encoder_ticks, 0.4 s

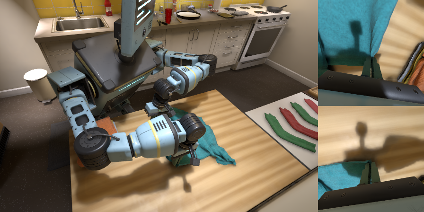R joints 130 21 -90 83 -87 102 -97, 563 -119 40, -7 -16 -99, -35 -92 17, 4. L joints 133 17 -91 120 99 -74 81, 352 -30 39, -9 -22 -97, -36 -90 24, 4. Torso joints 273. Base. Camera 704 -424 648, -46 57 -68, 75 66 4
3523,2287,1022,2992,1059,3205,945,4,3560,2243,1014,3415,3178,1205,2965,4,273,0,0,2048

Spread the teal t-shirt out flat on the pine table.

3558,2309,959,3019,1090,3205,943,6,3529,2223,1022,3413,3158,1257,2982,6,272,0,0,2048
